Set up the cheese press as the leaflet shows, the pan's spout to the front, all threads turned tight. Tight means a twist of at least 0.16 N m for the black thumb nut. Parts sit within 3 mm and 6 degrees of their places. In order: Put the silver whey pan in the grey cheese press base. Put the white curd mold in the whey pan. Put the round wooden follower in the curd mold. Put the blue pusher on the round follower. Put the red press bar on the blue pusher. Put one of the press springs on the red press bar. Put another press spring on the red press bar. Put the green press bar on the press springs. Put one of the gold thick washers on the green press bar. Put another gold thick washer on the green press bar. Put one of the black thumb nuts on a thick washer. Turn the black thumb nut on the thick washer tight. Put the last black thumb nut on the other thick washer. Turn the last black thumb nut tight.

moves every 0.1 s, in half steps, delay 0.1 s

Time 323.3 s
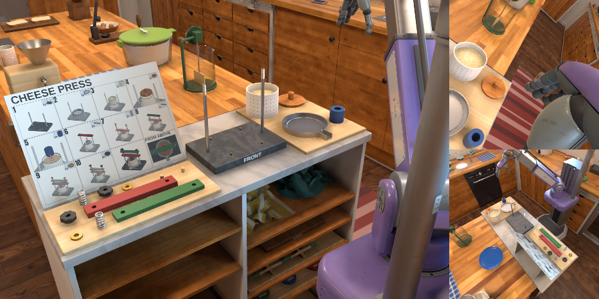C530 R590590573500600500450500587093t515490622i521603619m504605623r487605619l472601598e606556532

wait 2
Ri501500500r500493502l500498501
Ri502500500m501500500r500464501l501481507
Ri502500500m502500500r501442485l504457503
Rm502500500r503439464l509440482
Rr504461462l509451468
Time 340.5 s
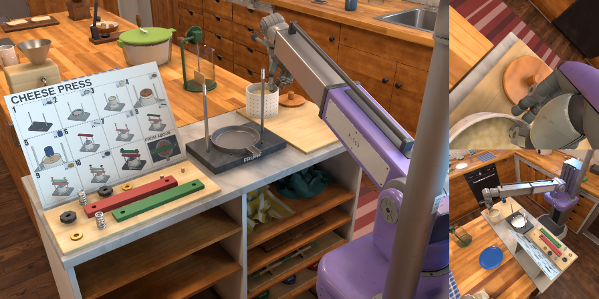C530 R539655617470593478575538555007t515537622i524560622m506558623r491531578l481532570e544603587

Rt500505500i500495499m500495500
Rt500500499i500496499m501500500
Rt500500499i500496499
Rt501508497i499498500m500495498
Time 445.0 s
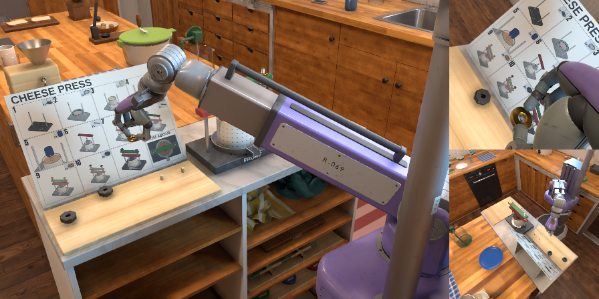C530 R444629488499600499415500553004t518529605i518564605m507533572r492529565l483531558e492589469

R575446587502514498500
R575448589500514498500
R577450589500514500500
R579454591500514500500
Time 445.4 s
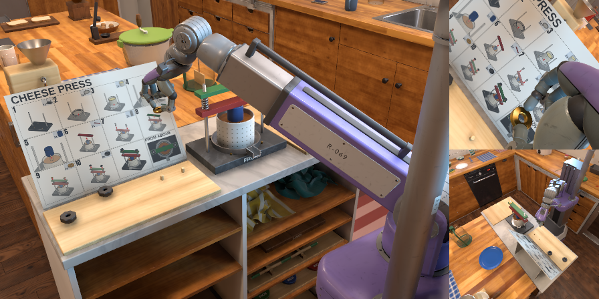C530 R459618505500600500420500560004t518529605i518564605m507533572r492529565l483531558e503580481

R579458591502514500500
R579466593502516498500
R575478587502516498500
R568494578500514500500
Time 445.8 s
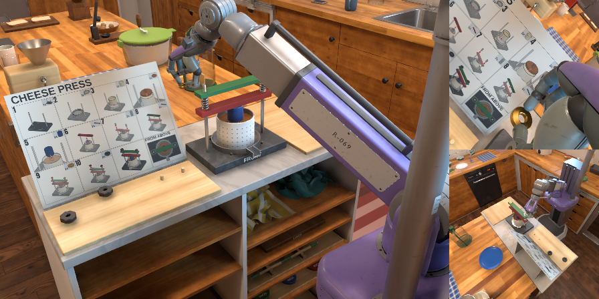C530 R474610522500600500426500567004t518529605i518564605m507533572r492529565l483531558e514573494

R549512553500510500500
R529526529
R511526511
hold
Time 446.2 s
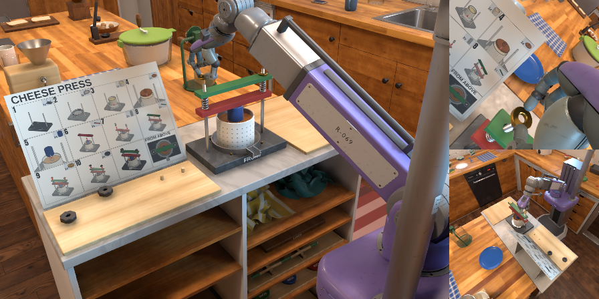C530 R484612534500600499431500573004t518529605i518564605m507533572r492529565l483531558e521575502

R502502500
hold
hold
R504500500i501493496
R504504500
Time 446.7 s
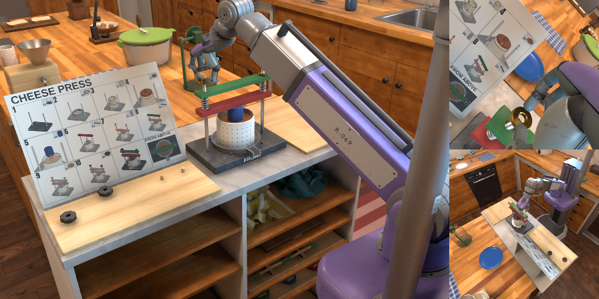C530 R484614534500600500431500573004t518529605i518564605m507533572r492529565l483531558e521576502

R504506500
R502506500
hold
R502502500
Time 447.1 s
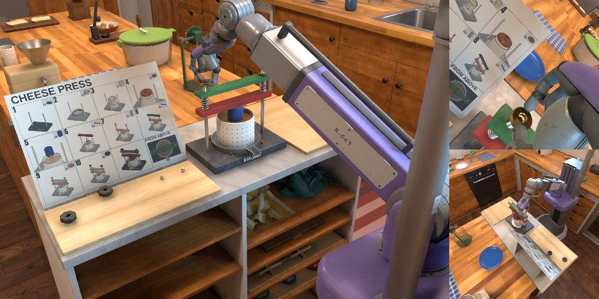C530 R484615534500600500431500573004t518529605i518564605m507533572r492529565l483531558e522578502

hold
R504502500
R504504502
R504506502
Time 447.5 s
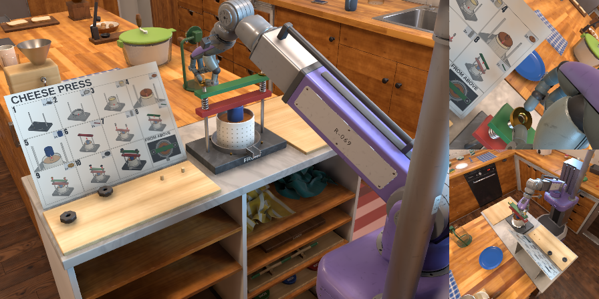C530 R484616534500600500431500573004t518529605i518564604m507533572r492529565l483531558e522578502

R502508500
R502508500
R502510500
R504510500
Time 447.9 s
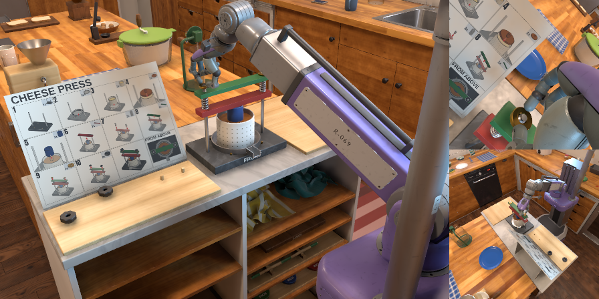C530 R484618534500600500431500573004t518529605i518564604m507533572r492529565l483531558e522580502

R504510500
R502510500
R502508500
hold
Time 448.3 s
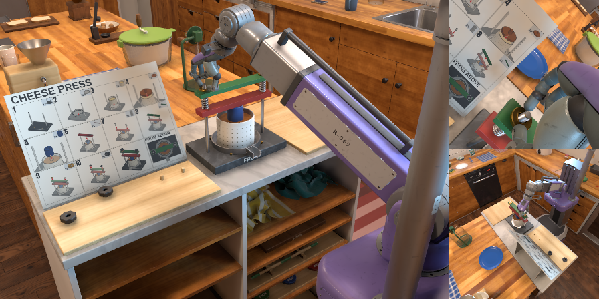C530 R484620534500600500431500573004t518529605i518564604m507533572r492529565l483531558e522582502

hold
hold
Rt500502499i501497499m500500499l501500500
Rt500500499i500501500m500500501r500499500l501500500
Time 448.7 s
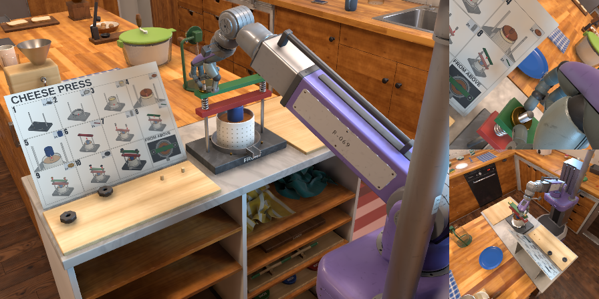C530 R484621534500600500431500573004t518529605i518564604m507533572r492529565l483531558e522582502

Rt500499500m500500501r500500501l500500501
Rm500500501r500501500l500500501
Rt500498500i500501500r500500499
Rt500498500i500502500m500500499r500500499
Rt500495500i499506500m500500501r499500500
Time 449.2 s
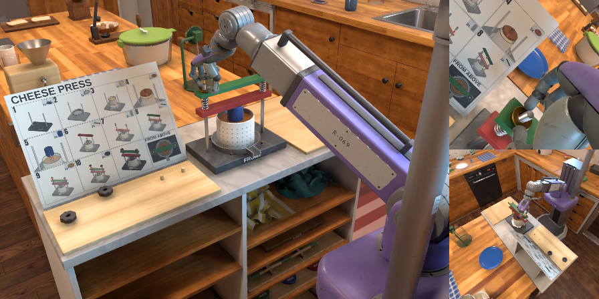C530 R484621534500600500431500573006t518527605i518565604m507533573r492529566l483530558e522582502

Rt499494500i499508500m500501507r499501506l500500506
Rt499496500i499506501m500502509r499501507l500500505
Rm500503509l500500507
Rm499503507r500502504l500502507
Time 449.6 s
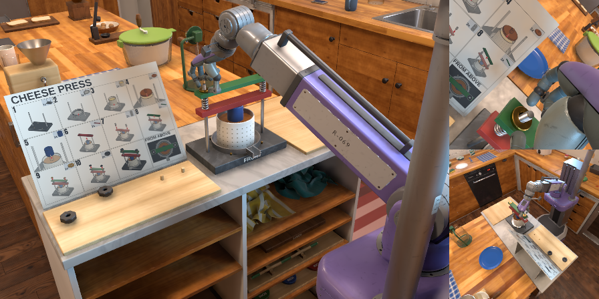C530 R484621534500600500431500573016t517522605i517573605m507534580r492530572l482530563e522582502

Rt500500499m499502505r500501503
R502486500m500501504r500501503
R502468500l500501502
R498456496500498500500t499497501i499503499m500500501r500500502l500501502
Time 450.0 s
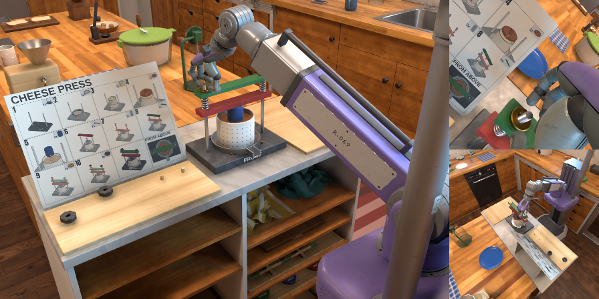C530 R484619534500600500431500573018t517522604i517573606m506536586r492531576l482532569e522582502

R487458489500496500500t499494502i499507500
R465474475500490500500
R440496458500484500500
R422516445500480500500
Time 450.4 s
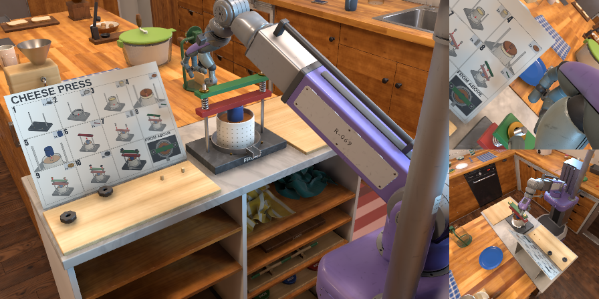C530 R479613531500600500428500570026t516517606i516579605m506536586r492531578l482533570e519576501

R414534438500480502500
R412544438500480502500
R412550438500480502500
R414556440498480500500
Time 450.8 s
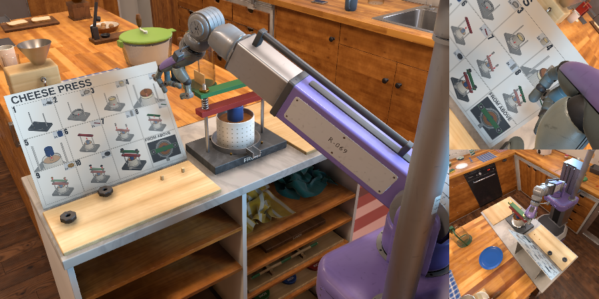C530 R462620519501600500420500559026t516517607i516580605m506536586r492531578l482533570e507580494

R416560440498482500500
R418562442498482502500
R420564444500484502500
R422568445500484502500
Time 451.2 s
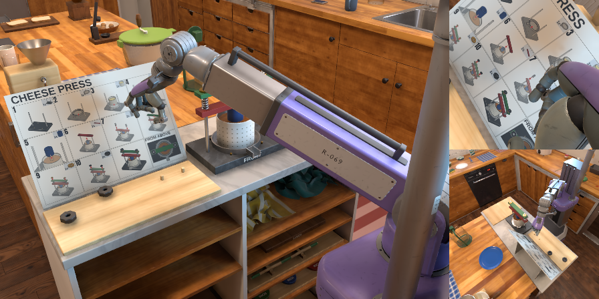C530 R445632508501600500413501549026t516517607i516580605m506536586r492531578l482533570e493589488

R422570445500484502500
R424574447500484502500
R425576449500484502500
R431578452500484502500
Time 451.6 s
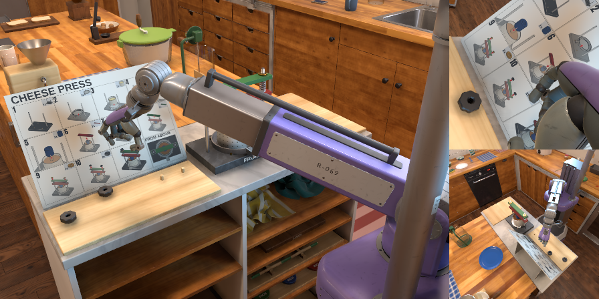C530 R430646497501600500408501540026t516517607i516580605m506536586r492531578l482533570e480601481

R440578458498486502500
R457570470498490502500
R476556482
R493536495500496502500
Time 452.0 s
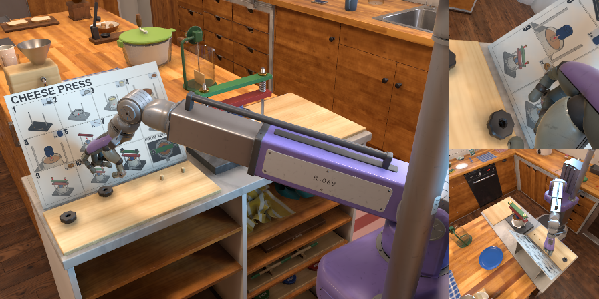C530 R418661490500600500405500532026t516517607i516580605m506536586r492531578l482533570e470613477

R500516498
R502502500500500500500
R502498500
hold
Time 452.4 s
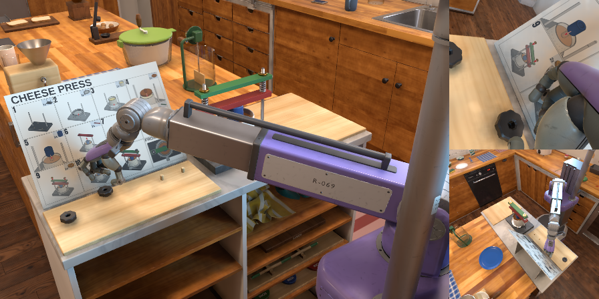C530 R418664490500600500405500531026t516517607i516580605m506536586r492531578l482533570e469618476

R504500502
R502512502
R502528500
R502536500
R502532500
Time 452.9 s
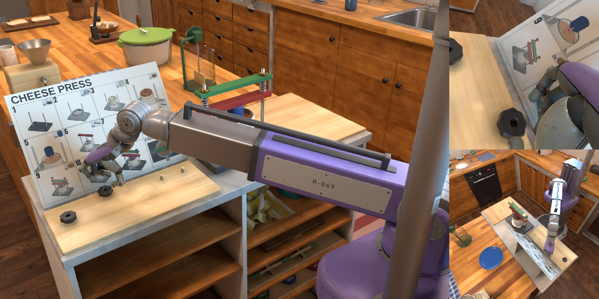C530 R418667490500600500405500531026t516517607i516580605m506536586r492531578l482533570e469620477

R502524500
R502518500
R502508500
hold
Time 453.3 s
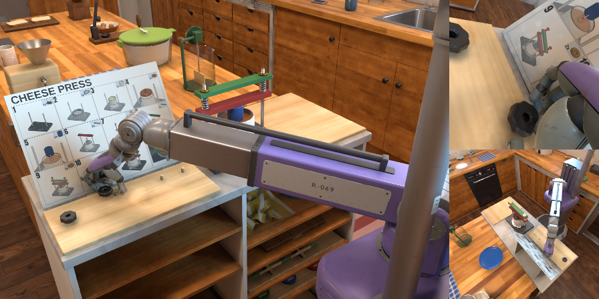C530 R418673490500600500405500531026t516517607i516580605m506536586r492531578l482533570e469625476

hold
Rt500503499i500496500
Rt500505498i500495500
hold
Rt501504498i501495499
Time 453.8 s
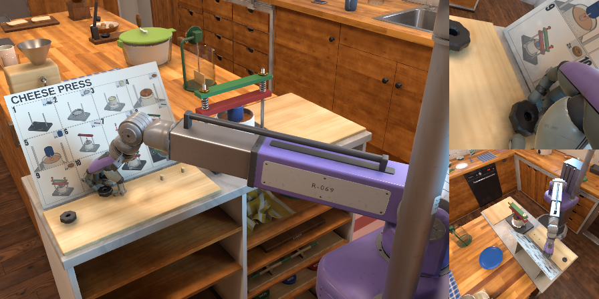C530 R418673490500600500405500531021t516520605i516576606m506536586r492531578l482533570e469625476

Rt501504499i501495500
Rt501505500i501495500
Rt500502500i500498499
Rt500504499i500496498m500499497r500499497l501499498
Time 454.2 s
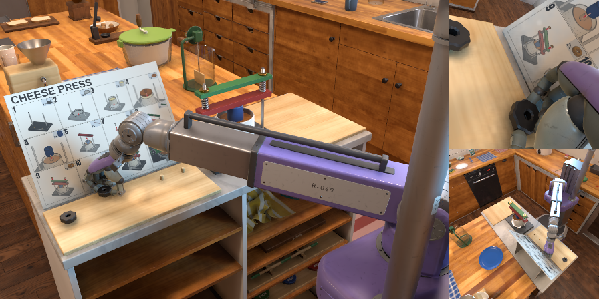C530 R418673490500600500405500531017t517523605i517573606m506536586r492531578l482533570e469625476

Rt500507498i501492497m500498496r500499496l502499496
Ri501492497m500498496r500499496
Rt500508497i501492497m500498496r500499496l502499496
Rm500498496r500499496l501499496
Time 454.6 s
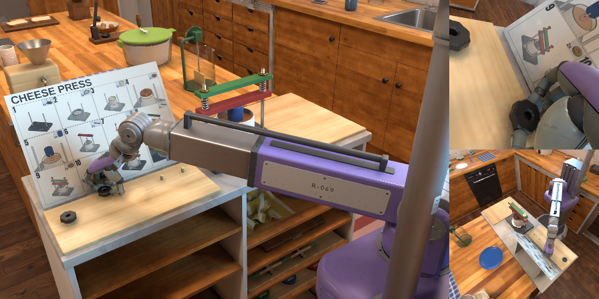C530 R418673490500600500405500531015t517523605i517573605m506534582r492530575l483532566e469625476

Rm500499496r500499496l501499496
Rm501499496r500499496l501499496
Rm501499496r500499496l501500496
R502494500m500499496r500499496
R502474500m500499496r500499496l500500498
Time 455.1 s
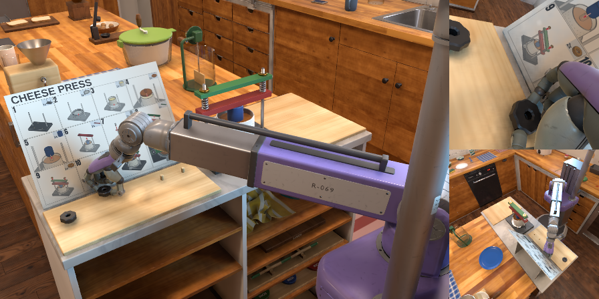C530 R418673490500600500405500531014t517523604i517573605m507532577r492529570l484530560e469625476

R504446502m500500496r500500496l500500498
R513414507
R526396516
R541390526m500501498r500500497l500501500
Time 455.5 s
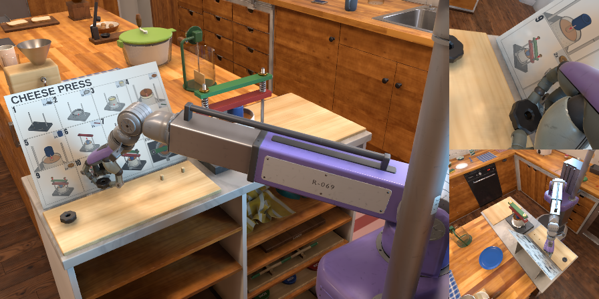C530 R418664490500600500405500531014t517523604i517573605m507532572r492528566l483530557e470618477

R554394535500498500500
R566402542
R575410549
R579418553
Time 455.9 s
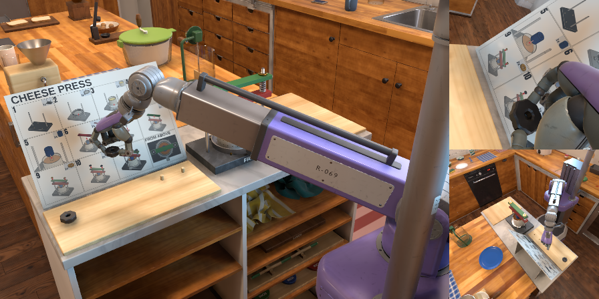C530 R428644496500600500405500530014t517523604i517573605m507533570r492528564l483531557e478601482

R584424556500498500500
R588430560
R592436561
R593440563
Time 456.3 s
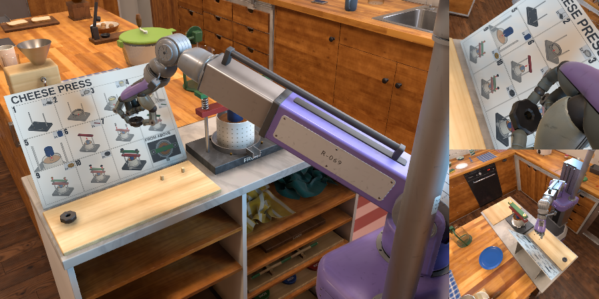C530 R443629507499600500404499529014t517523604i517573605m507533570r492528564l483531557e492589491

R595444563500498498500
R597448565
R599452565
R597456565
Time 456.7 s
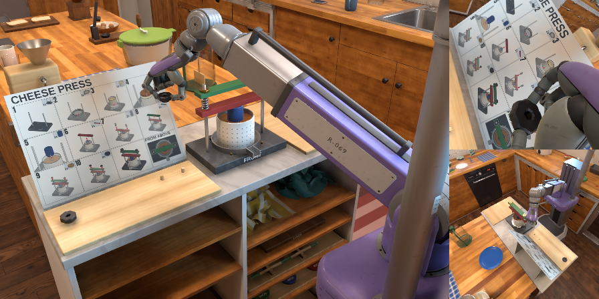C530 R461618519500600500404500529014t517523604i517573605m507533570r492528564l483531557e507580501

R599458567500498500500
R599464569
R601468568
R603470568
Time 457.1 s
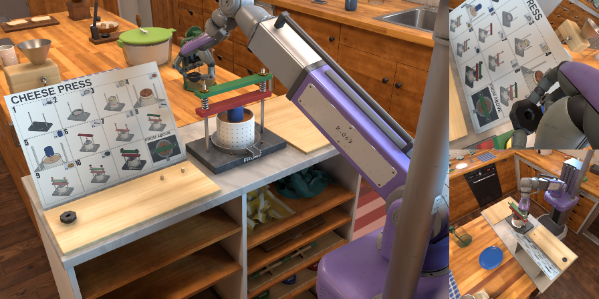C530 R480611532499600500404499528014t517523604i517573605m507533570r492528564l483531557e523573512

R603472568500498498500
R603478568
R605486570
R605494570
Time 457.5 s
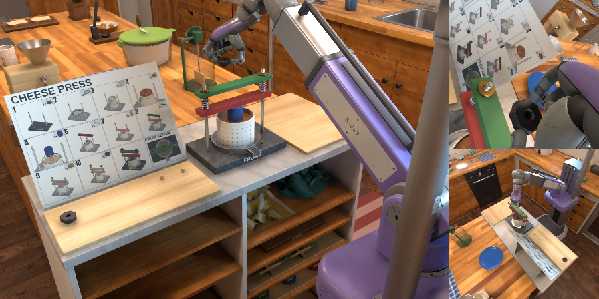C530 R500606545500600500404500527014t517523604i517573605m507533570r492528564l483531557e539569523

R601502568500498500500
R590518560
R575534551
R547546530
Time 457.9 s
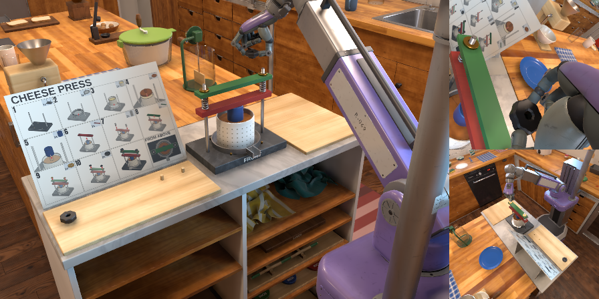C530 R519606558499600500403499526014t517523604i517573605m507533570r492528564l483531557e555569535

R523544514502500498500
R506528501
R502510500
hold
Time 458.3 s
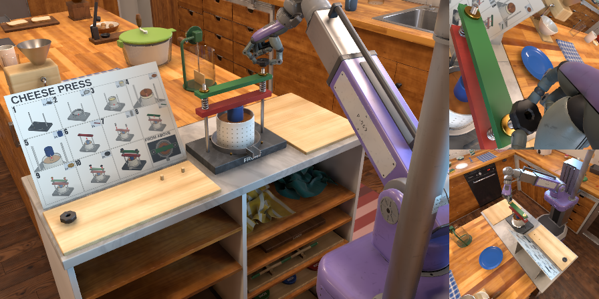C530 R525614562500600500403500525014t517523604i517573605m507533570r492528564l483531557e561576538

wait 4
R502498498
hold
hold
hold
R500500500
R500504502
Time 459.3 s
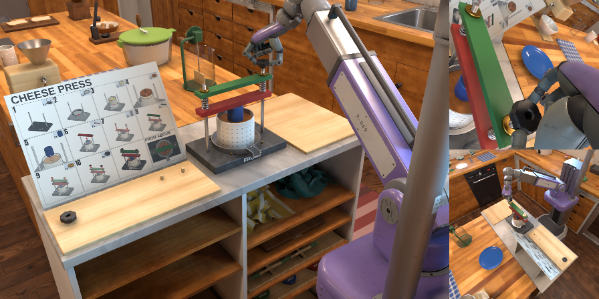C530 R525614562500600500403500526014t517523604i517573605m507533570r492528564l483531557e560576538

R502508502
R504510500
R502510500
R502510500
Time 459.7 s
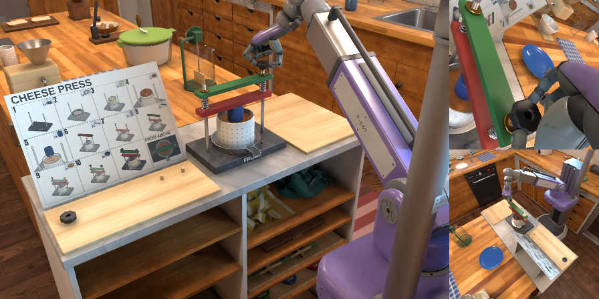C530 R525616562500600500403500526014t517523604i517573605m507533570r492528564l483531557e560578538

R502510500
R502510500
R502498500
hold
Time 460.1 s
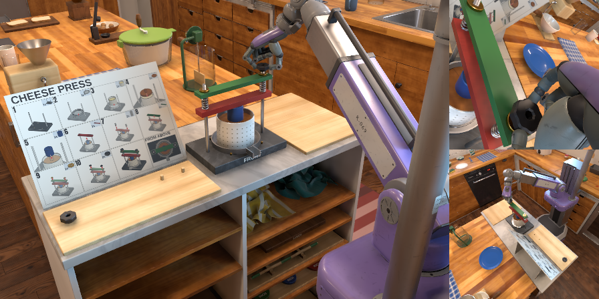C530 R525618562500600500403500526014t517524603i517572605m507533570r492528564l483531557e560579538

hold
hold
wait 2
R502498498498550500500
R502498498498600500500
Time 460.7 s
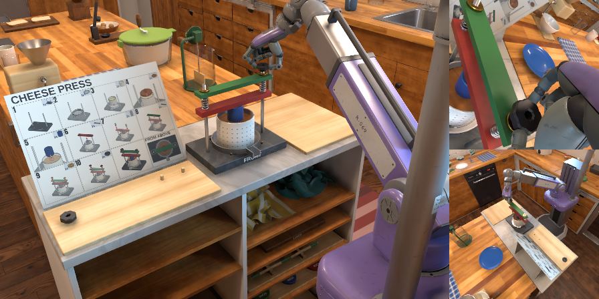C530 R525618562500600500404500527014t517524604i517572605m507533570r492528564l483531557e560579538

R502498496500630500500
R502498496502632500500
R502498496502634500500
R502498496502634500500
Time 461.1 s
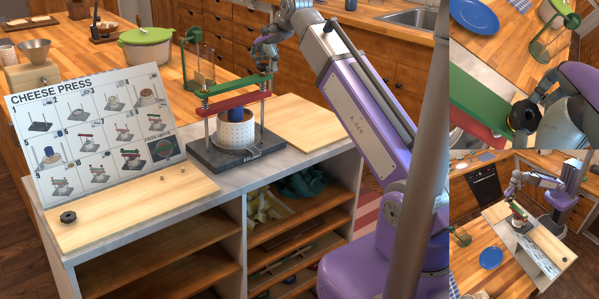C530 R525618562500600499455501589014t516524604i517572605m507533570r492528564l483531557e553580522

R500498496502636498500
R500498496500634498500t501506498i501494498
R500498496500634498500t500502500i500498500r500500499
R498498498500628498500t500499500i500501500r500500501
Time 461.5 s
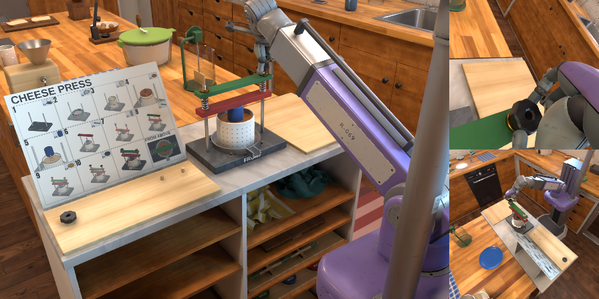C530 R525618561499600500541501591014t516524604i517573605m507533570r492528564l483531557e534580516

R498496498500588498500r499500500
R500498498500532498500t500499500r500500499
R504500500498460498500t500499500i500500499r500500499
R504500502498404498500t500497501i500502499
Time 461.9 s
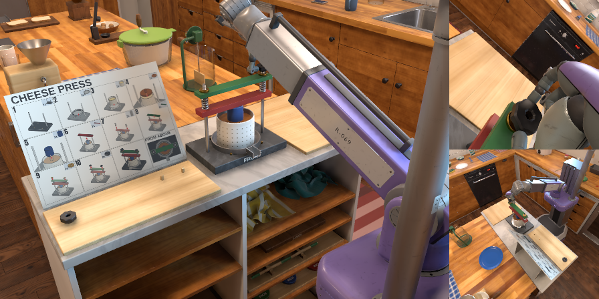C530 R525618561499600500577500564017t516522604i517575605m507533570r492528564l483531557e520578523

R504498500500374500500t499497502i499503500
R504498500500366502500
R504498500500366502500t500498501m500501508r500500504l500499505
R502498502500366502500m500502509r499502509l500499507
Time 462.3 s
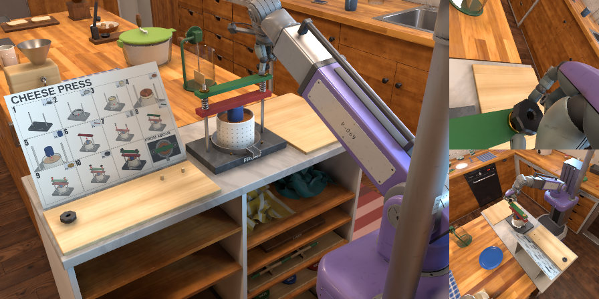C530 R525618561500600499507501600021t515520606i516578605m507533570r492528565l483531557e536580516

R502498502502364504500m499502509l500500506
R502498504500364504500t501502499i500499500m499503511r499503509l499502510
R502496504500364504500t501504498i500495500
R502496504500372504500t501504498
